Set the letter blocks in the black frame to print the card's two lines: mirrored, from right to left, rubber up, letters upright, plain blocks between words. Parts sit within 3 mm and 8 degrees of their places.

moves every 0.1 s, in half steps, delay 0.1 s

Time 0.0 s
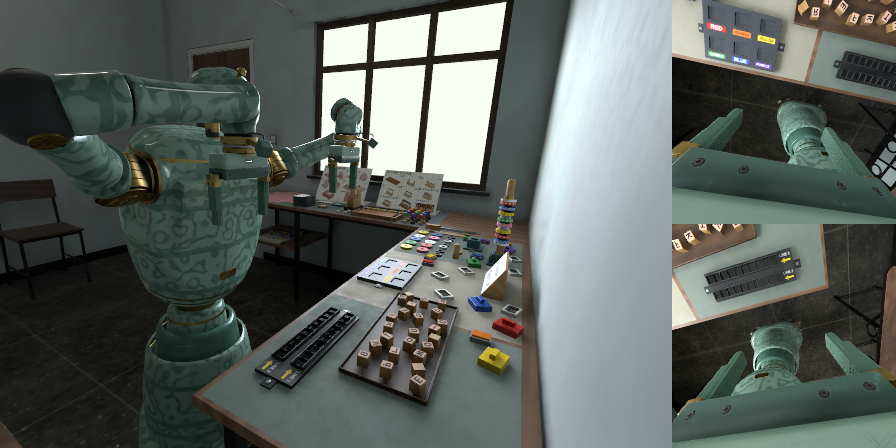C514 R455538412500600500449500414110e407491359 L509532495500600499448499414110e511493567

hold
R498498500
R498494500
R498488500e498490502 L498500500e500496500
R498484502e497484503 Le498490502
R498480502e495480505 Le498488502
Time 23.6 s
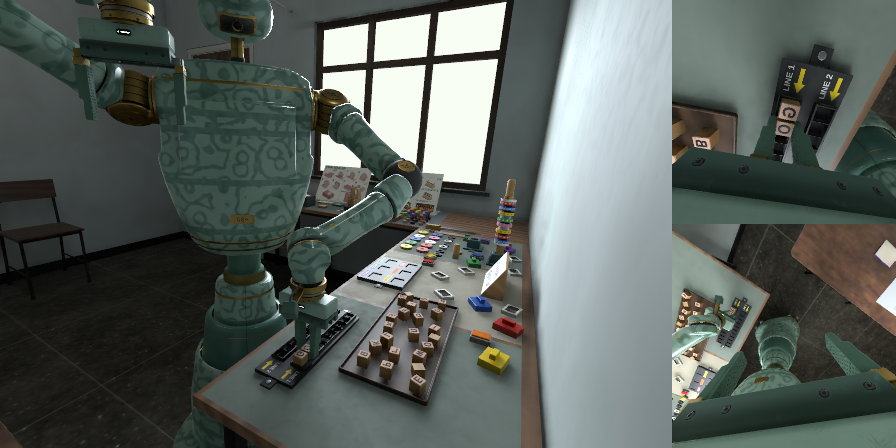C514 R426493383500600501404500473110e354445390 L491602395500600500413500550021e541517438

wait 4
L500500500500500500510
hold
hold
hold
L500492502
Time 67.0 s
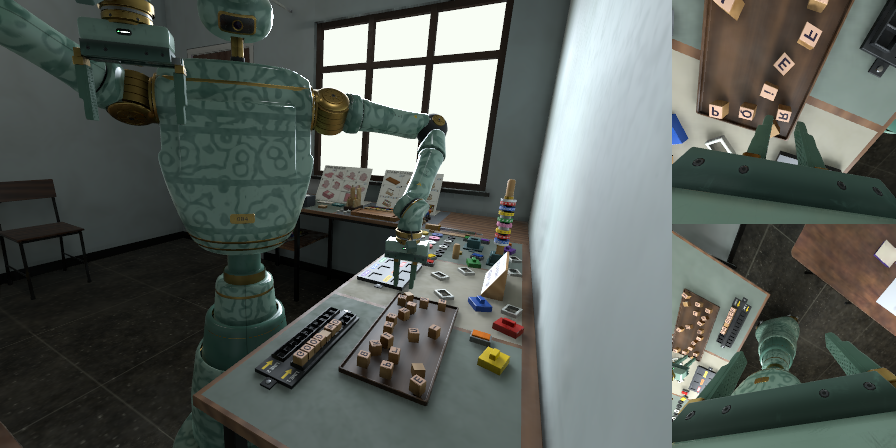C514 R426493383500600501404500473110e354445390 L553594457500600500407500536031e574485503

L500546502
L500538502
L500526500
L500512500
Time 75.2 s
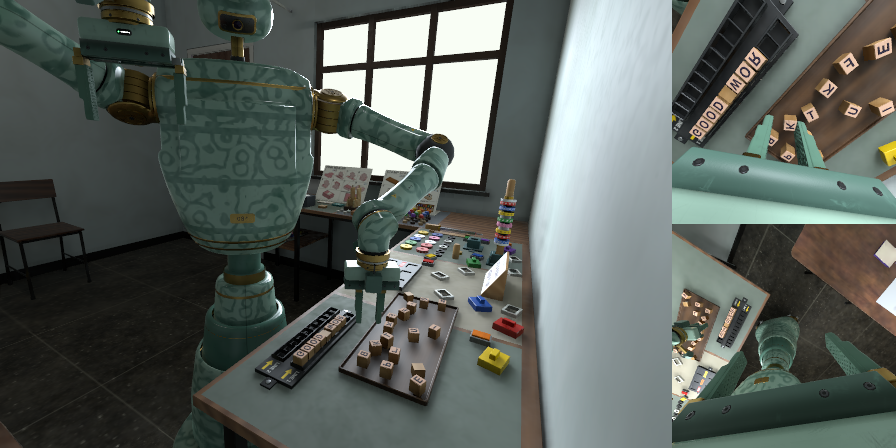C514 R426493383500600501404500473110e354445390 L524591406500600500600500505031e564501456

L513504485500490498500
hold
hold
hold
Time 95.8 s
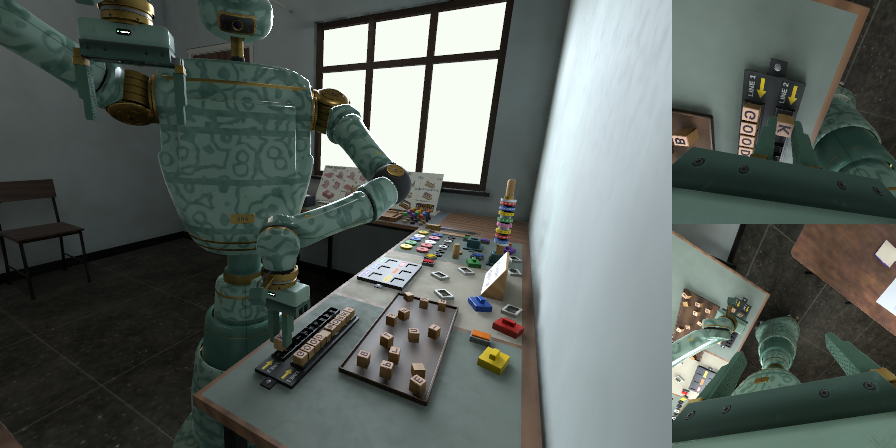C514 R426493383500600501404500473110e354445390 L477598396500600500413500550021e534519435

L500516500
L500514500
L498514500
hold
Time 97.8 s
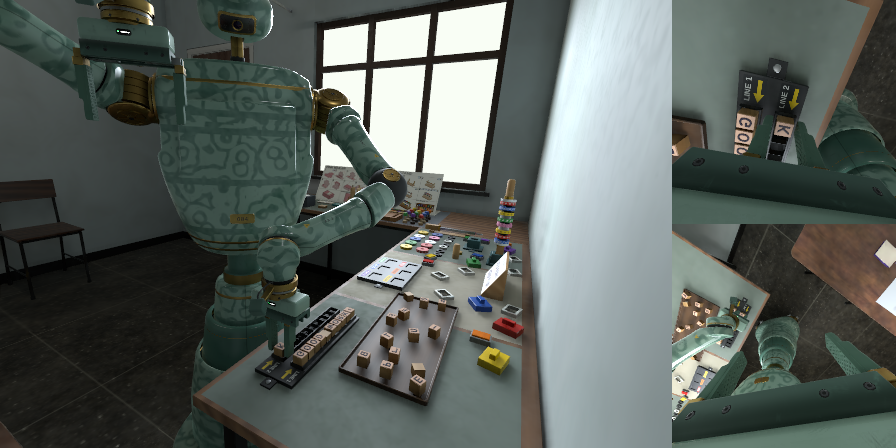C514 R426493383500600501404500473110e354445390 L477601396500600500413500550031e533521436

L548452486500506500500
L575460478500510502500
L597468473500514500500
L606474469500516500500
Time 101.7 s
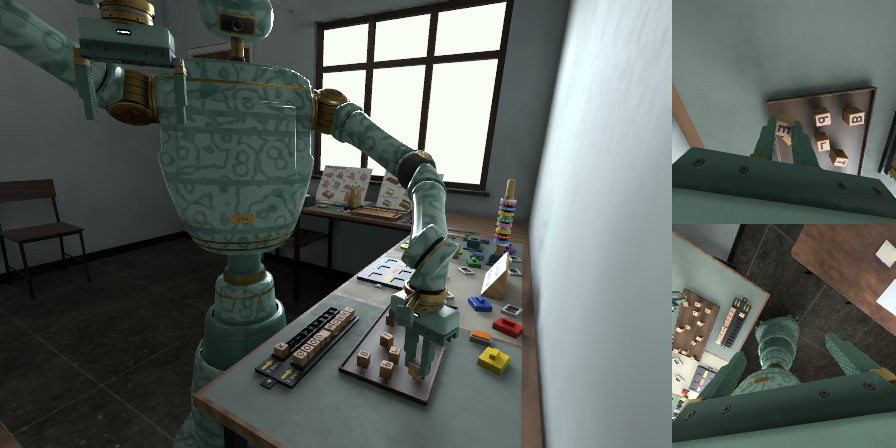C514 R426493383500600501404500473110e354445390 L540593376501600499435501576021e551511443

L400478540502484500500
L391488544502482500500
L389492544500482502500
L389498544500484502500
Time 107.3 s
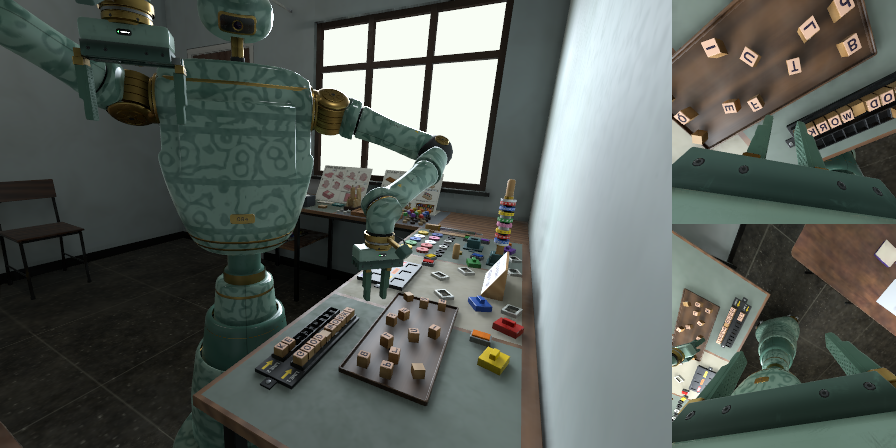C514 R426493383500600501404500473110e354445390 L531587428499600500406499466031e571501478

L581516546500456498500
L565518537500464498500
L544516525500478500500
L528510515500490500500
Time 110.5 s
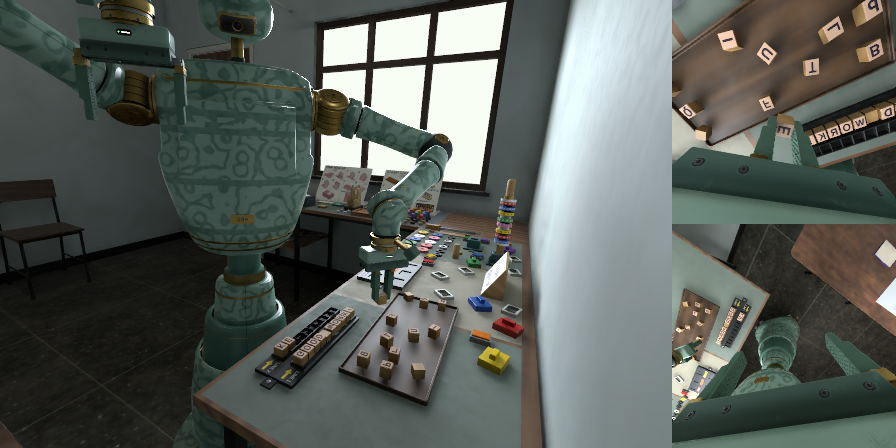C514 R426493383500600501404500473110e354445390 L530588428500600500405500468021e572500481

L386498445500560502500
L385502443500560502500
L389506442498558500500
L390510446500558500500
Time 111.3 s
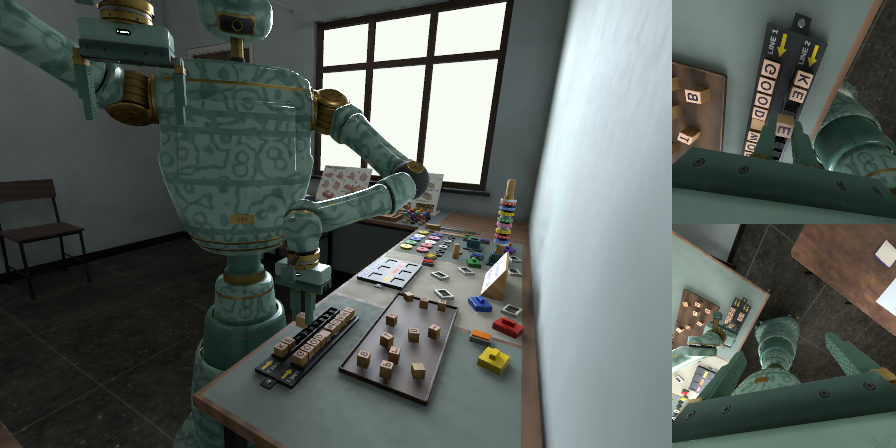C514 R426493383500600501404500473110e354445390 L485592407500600500411500546021e547517444

L487510495e487502488
Le497500497
hold
hold
L500500502
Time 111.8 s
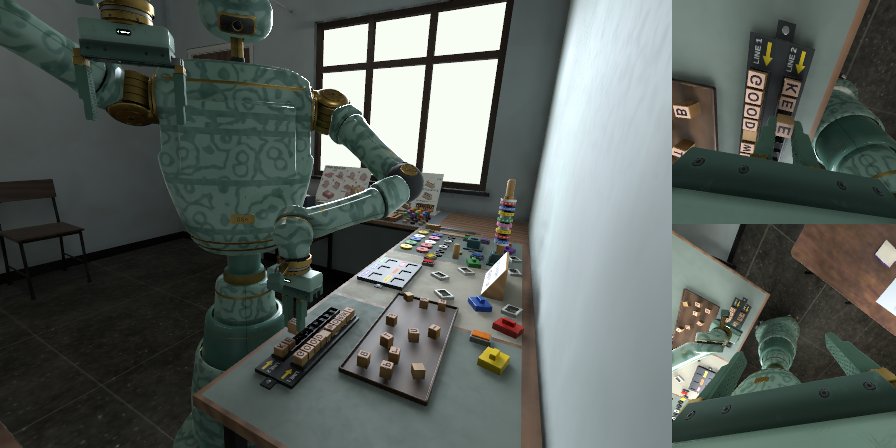C514 R426493383500600501404500473110e354445390 L483594406500600500413500550021e543519441

hold
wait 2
L500506500500502500500
L500512502
L500520502
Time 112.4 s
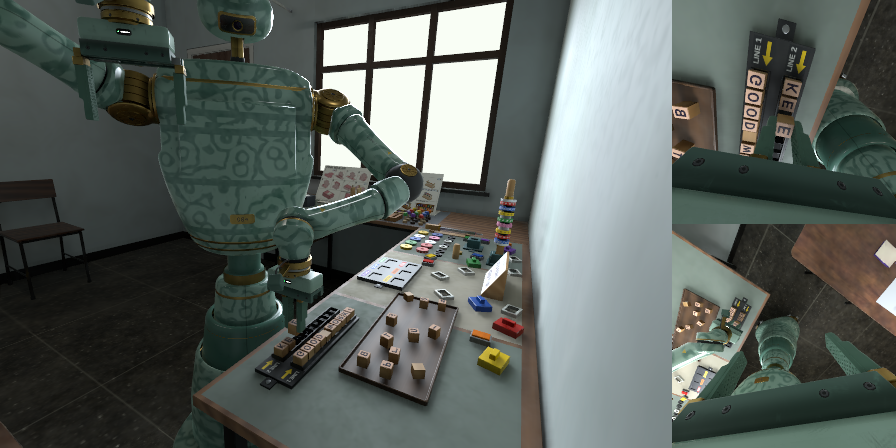C514 R426493383500600501404500473110e354445390 L483596406500600500414500550021e543519442

L500526500
L500524500
L500518502
L500514500
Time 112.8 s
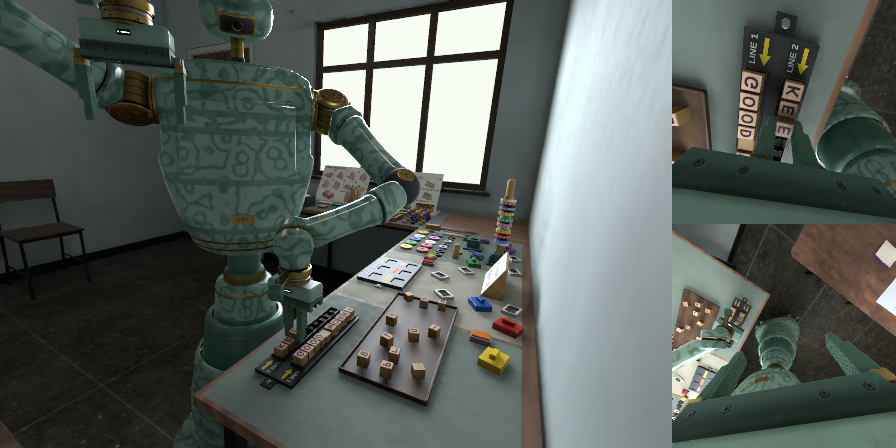C514 R426493383500600501404500473110e354445390 L483601406500600500414500550021e541522442

L500514500
hold
hold
hold
L500500502500500500510
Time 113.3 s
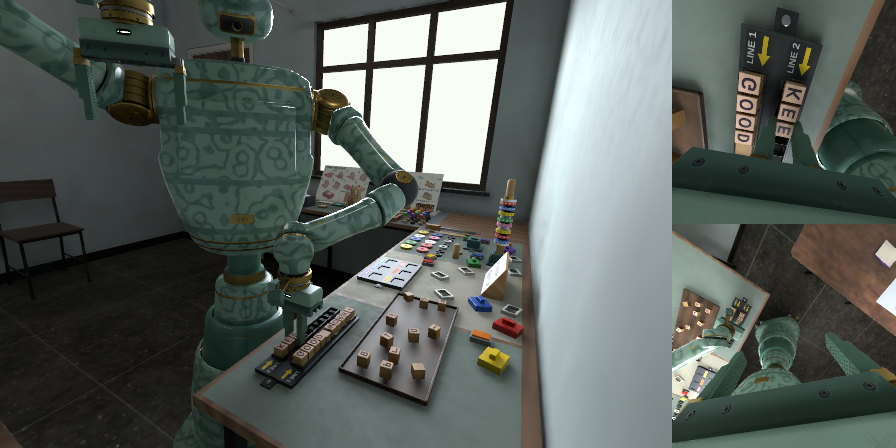C514 R426493383500600501404500473110e354445390 L483603406500600500414500550021e541523443

hold
hold
hold
L498486500
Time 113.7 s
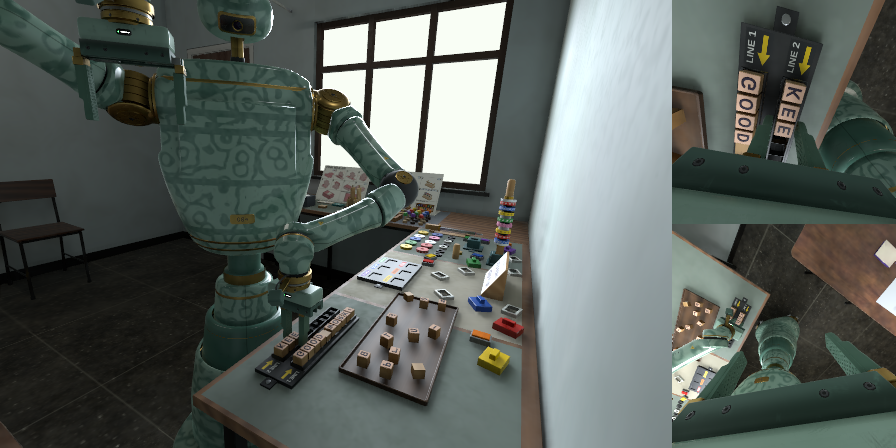C514 R426493383500600501404500473110e354445390 L483603406500600500414500550031e541523443

L498462500
L518450508500494500500
L550452524500482500500
L580462540500466500500
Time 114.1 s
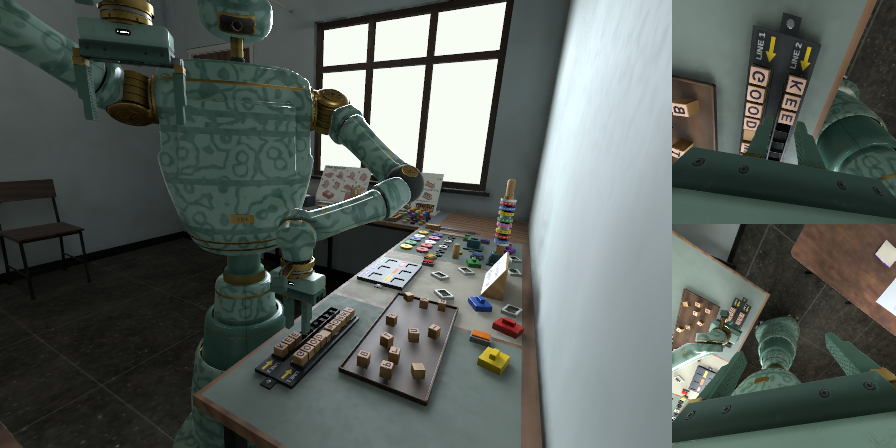C514 R425493383500600501404500473110e354445390 L486595407500600500412500547031e544520443

L601470552500450500500
L613478558500442500500
L615482557500438500500
L615484557500438500500
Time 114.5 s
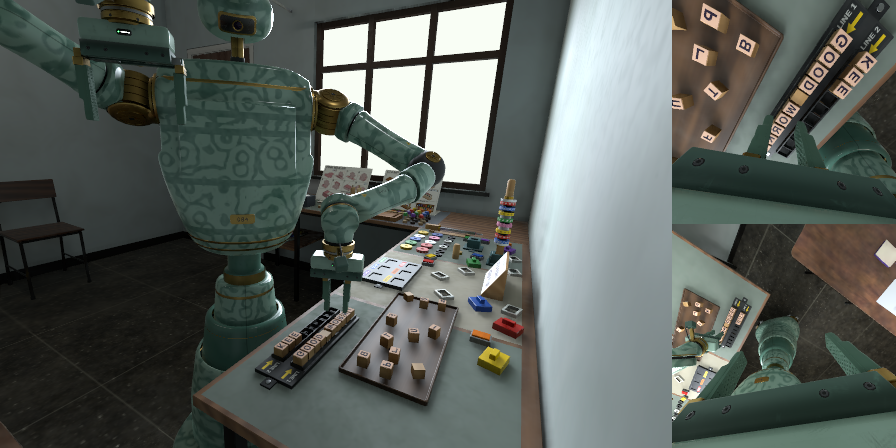C514 R426493383500600501404500473110e354446390 L508589418500600500401500512031e560512459

L615486557502438500500
L615490557502438500500
L615494559500438500500
L615498559500438498500
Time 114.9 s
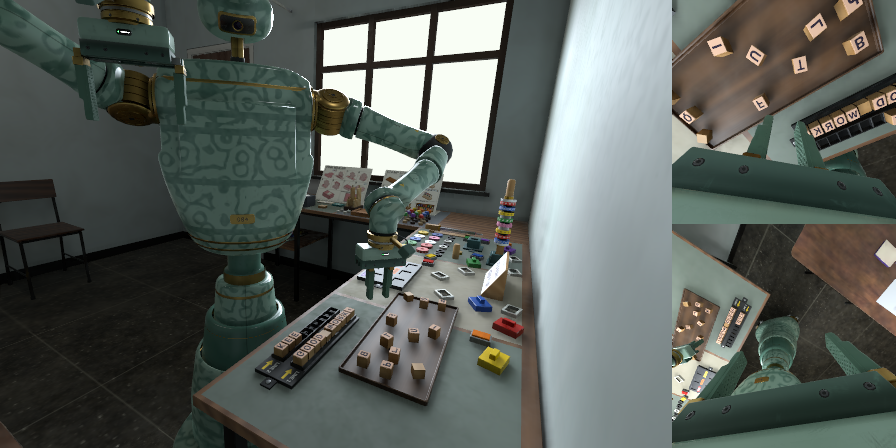C514 R426493383500600501404500473110e354446390 L533587429499600500406499465031e571500480

L615502557500438498500
L615506557500438500500
L615510557500438500500
L606514553502442500500
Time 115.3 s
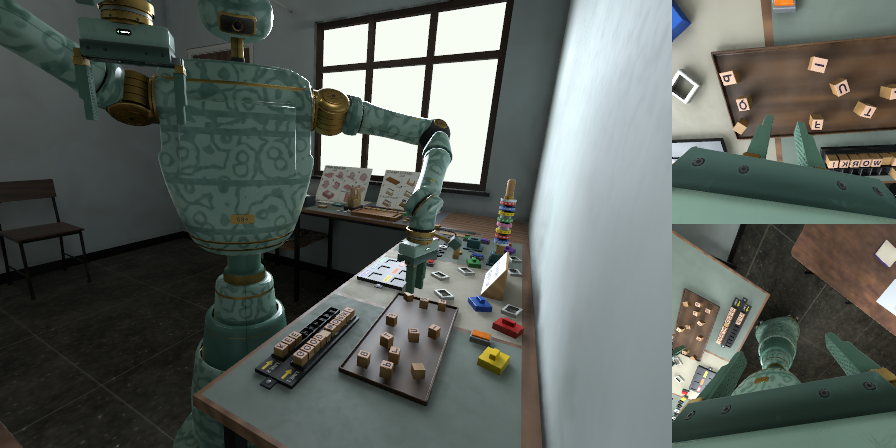C514 R426493383500600501404500473110e354446390 L559588442500600500432499427031e574489497

L592516546502450500500
L568514532500464498500
L543512521500478498500
L523508513500490500500
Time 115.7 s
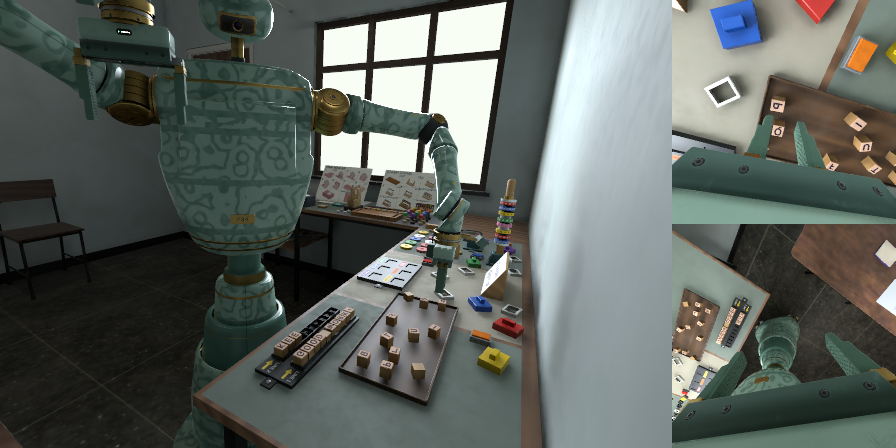C514 R426493383500600501404500473110e354445390 L577591450500600500460500408031e574485502

hold
L502500502
hold
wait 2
L500514500
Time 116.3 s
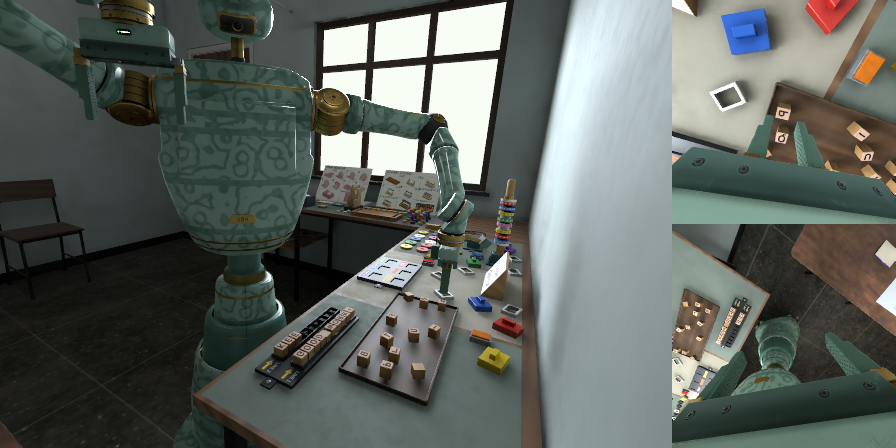C514 R426493383500600501404500473110e354445390 L579592451500600500462500407031e574485502

L502530502500498500500
L502544502
L502546502
L500540500
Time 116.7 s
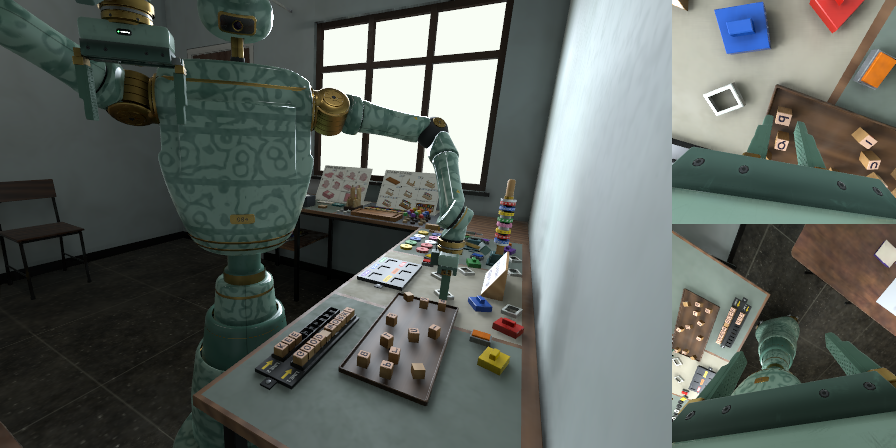C514 R426493383500600501404500473110e354445390 L580598451500600500463500407031e574488500

L498528500
L500512500
L500504502
hold
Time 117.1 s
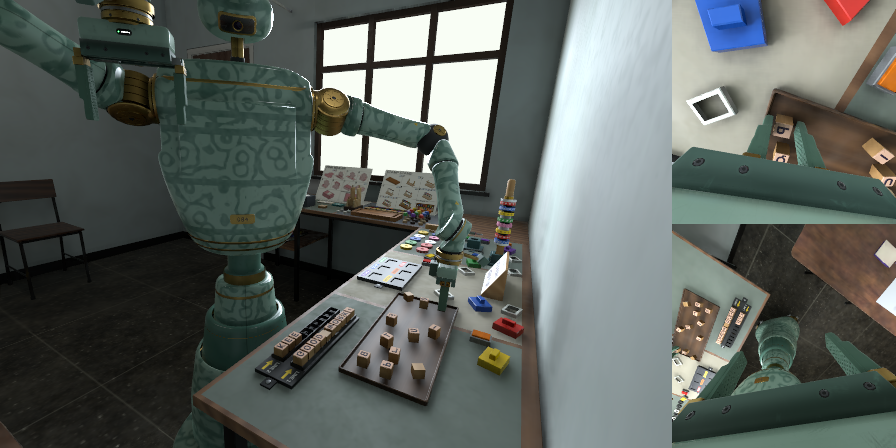C514 R426493383500600501404500473110e354445390 L580604451500600500463500407031e573493497

L500498500500500498482
L500498500
L500498500500500500500
hold
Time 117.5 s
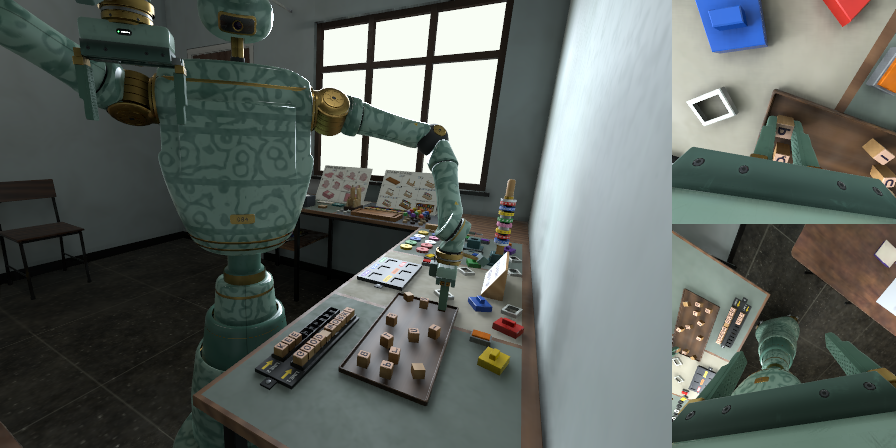C514 R426493383500600501404500473110e354445390 L580604451501600500463500407021e573493497

hold
hold
L500468500
L494438499500502500500
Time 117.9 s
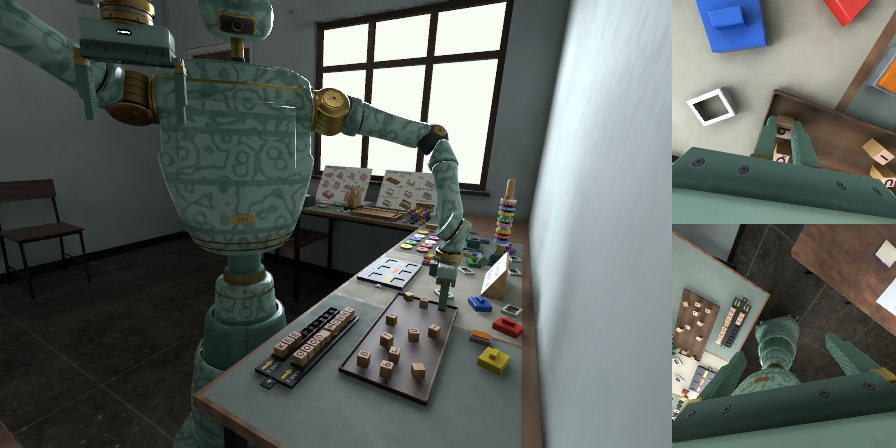C514 R426493383500600501404500473110e354445390 L580604451500600500463500407021e573493497

L469432488500512500500
L441442474500526500500
L414462461500542500500
L393482451500554502500
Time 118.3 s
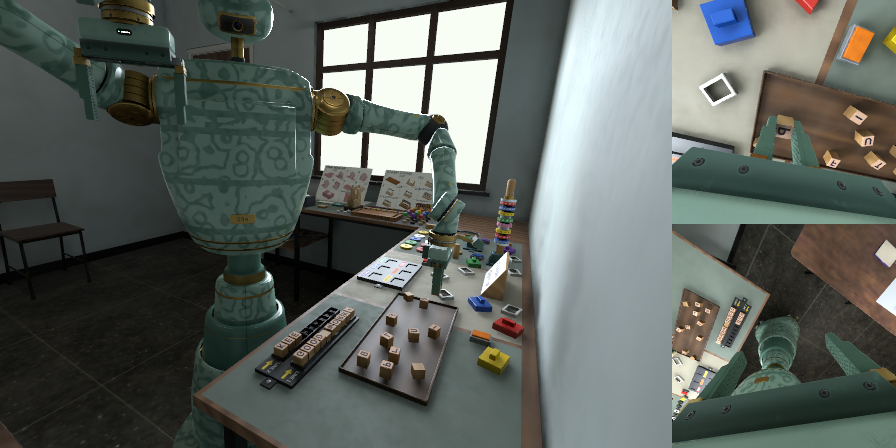C514 R426493383500600501404500473110e354445390 L571590448501600499451500413021e574486502

L384492447500562502500e500536453
L384494447500564500500e500536441
L385494449500562500500e494544434
L385496449500562502500e489550429
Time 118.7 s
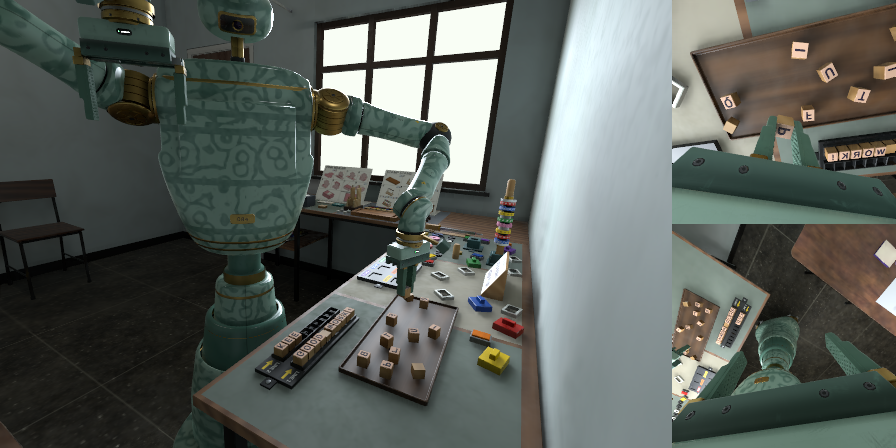C514 R426493383500600501404500473110e354445390 L546588437501600500417500444021e574492493

L384498447500562502500
L384500447500562500500
L385504449500562500500
L386506447500562502500
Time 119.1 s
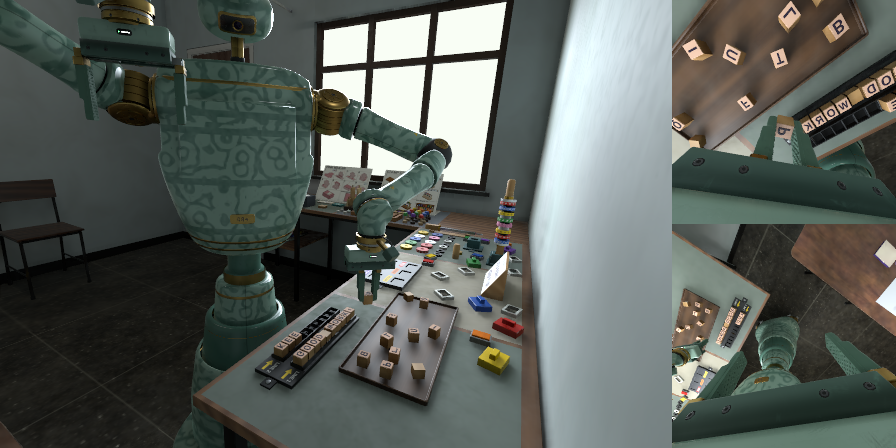C514 R426493383499600500404500473110e354445390 L521588426500600500401500487021e570503476

L386506447500562502500
L387508451500560500500
L403514457498552500500
L421522466498544500500
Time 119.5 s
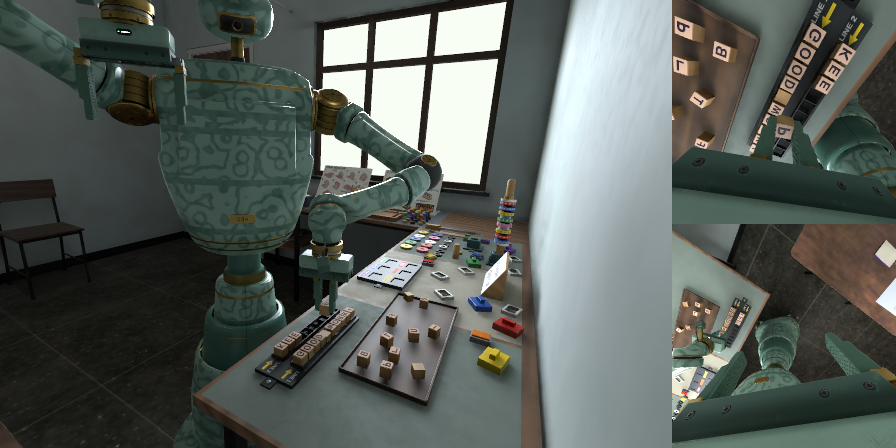C514 R426493383499600501404500473110e354445390 L496590415500600500405500532021e557514455

L446524477500530502500
L468520486500516502500
L487510495
hold
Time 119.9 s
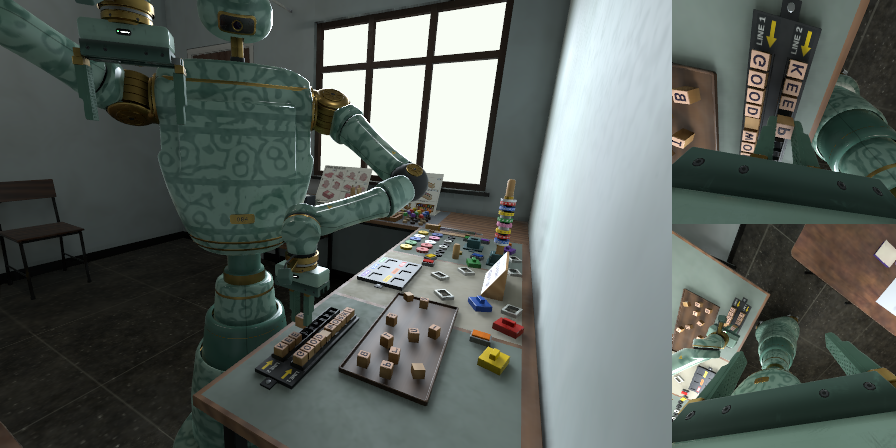C514 R426493383500600501404500473110e354445390 L486595411500600500414500550021e547519446

hold
hold
hold
L500506500
L500512500
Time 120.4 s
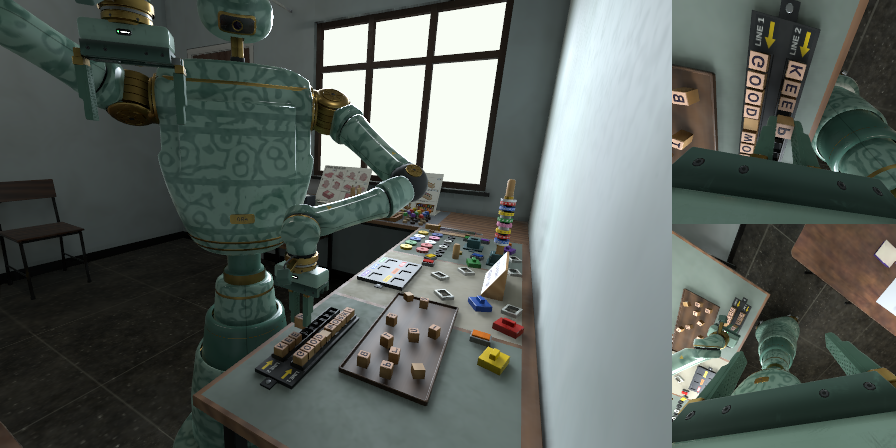C514 R426493383500600501404500473110e354445390 L486595411500600500413500550021e547519446

L500522500
L500528500
L500524500
L500516502
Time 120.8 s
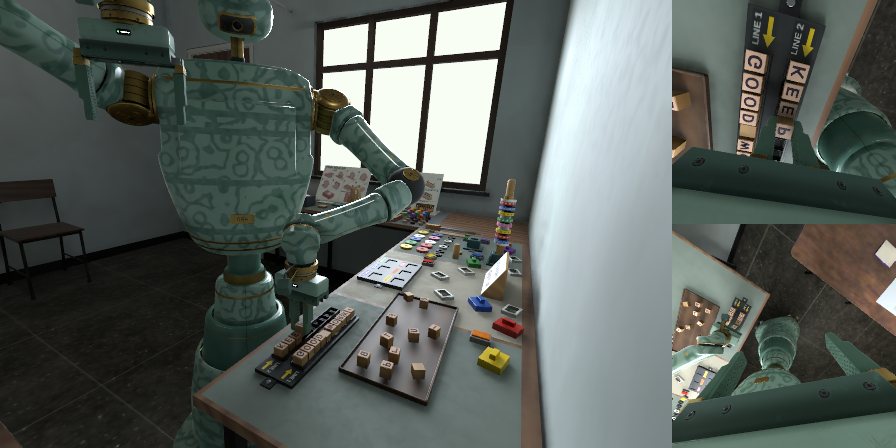C514 R426493383500600501404500473110e354445390 L486600410500600500413500550021e545521446

L500514500
L500514500
L500510502
hold
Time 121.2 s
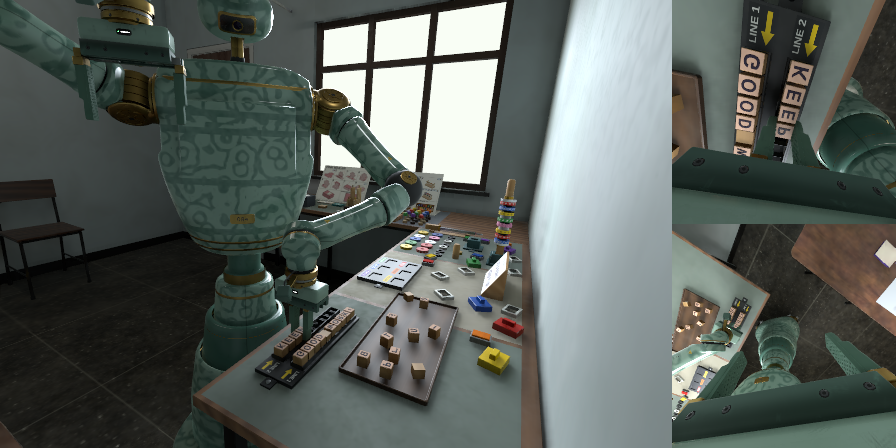C514 R426493383500600501404500473110e354445390 L486603410500600500413500550021e544523447

hold
L500500500
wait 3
L500500500500500500510
hold
hold
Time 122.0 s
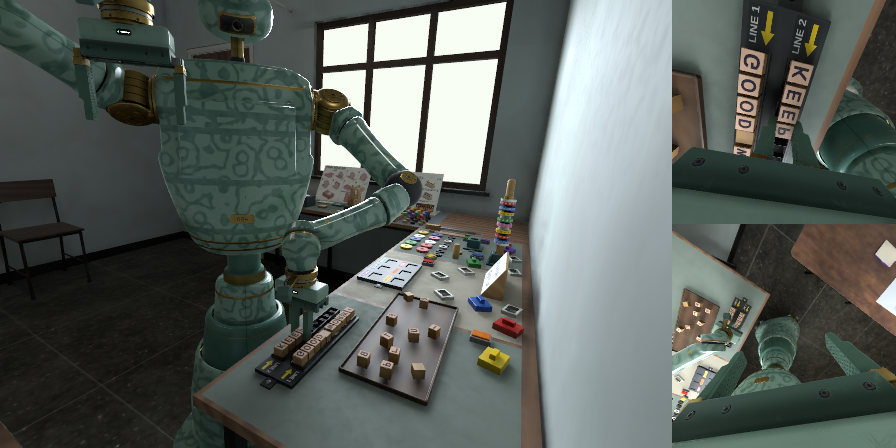C514 R426493383500600501404500473110e354445390 L486603410500600500413500550025e544523447

hold
L498490502
L498468502
L510450498500498498500
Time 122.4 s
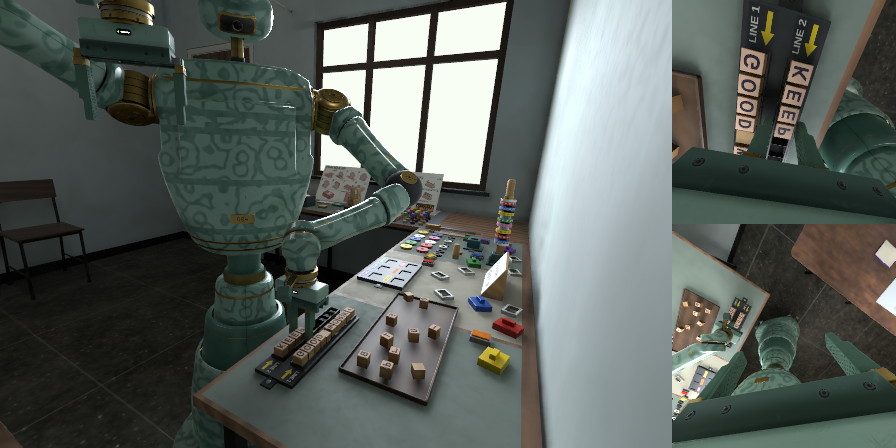C514 R426493383500600501404500473110e354445390 L486602410500600500413500550031e544523447

L536450486500492498500
L560456477500486500500
L581464468500480500500
L594470463500476500500
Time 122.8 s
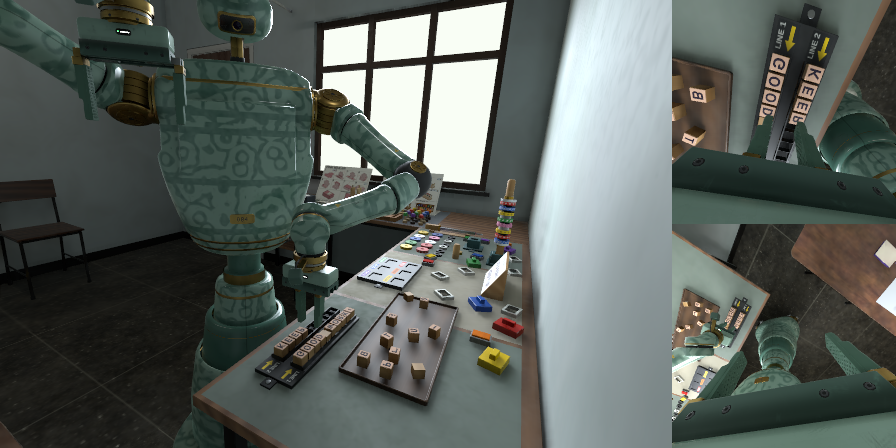C514 R426493383500600501404500473110e354445390 L493592408500600500411500545031e550516448

L598476461500474500500
L600480460500472500500
L600488460500472500500
L600496460500474500500
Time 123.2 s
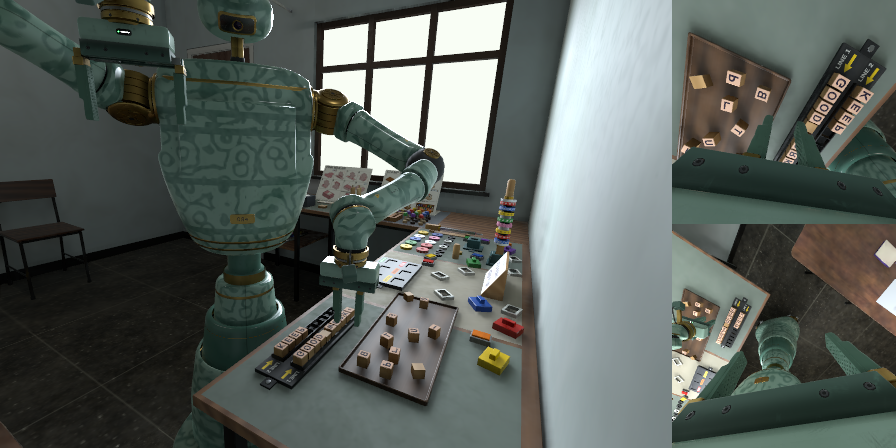C514 R426493383500600501404500473110e354445390 L514587399500600500404500527031e558509452

L600504460500474500500
L594512461500474498500
L581516468500478498500
L562518474500482500500
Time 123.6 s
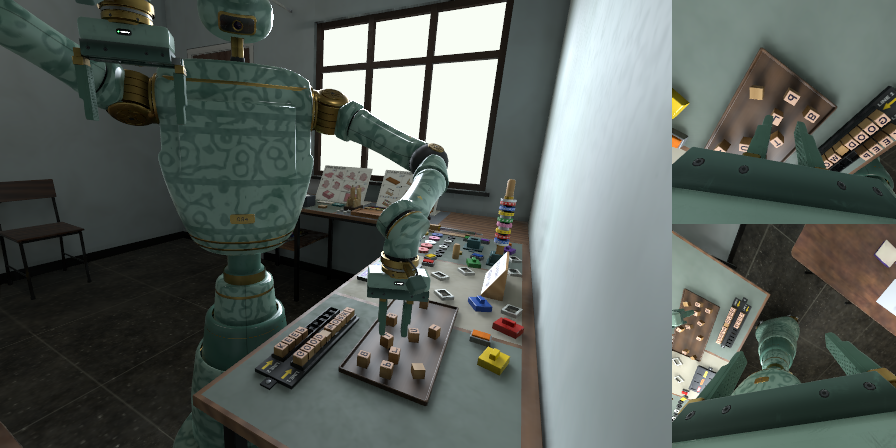C514 R426493383500600501404500473110e354445390 L535588390500600500400500507031e560507454

L541516483498490498500
L523510491498496498500
L510504498
hold
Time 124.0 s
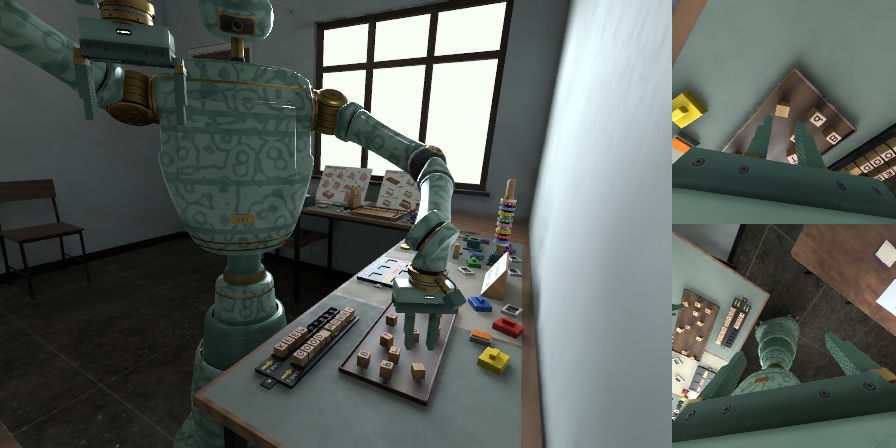C514 R426493383500600501404500473110e354445390 L545591386500600500400500498031e558509452

hold
hold
L500498500
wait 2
L500514500500498500500
L500530500500496500500
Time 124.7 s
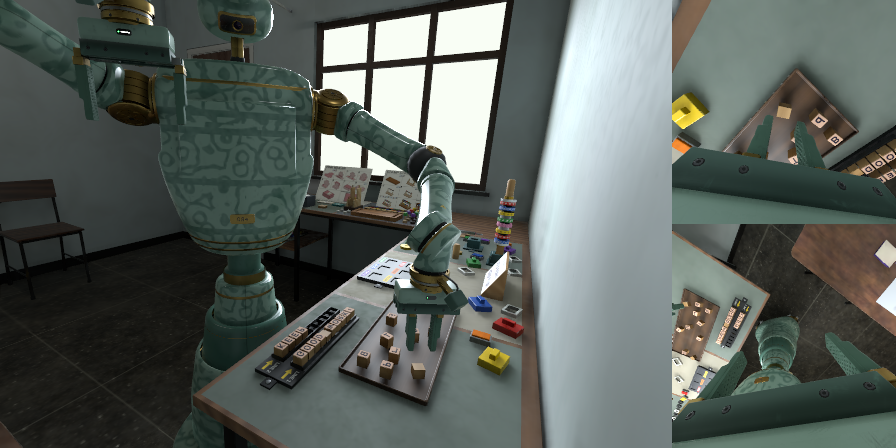C514 R426493383500600501404500473110e354445390 L545591385500600500400500498031e558509452

L498542500
L498544500
L500536500500500500500
L500526500
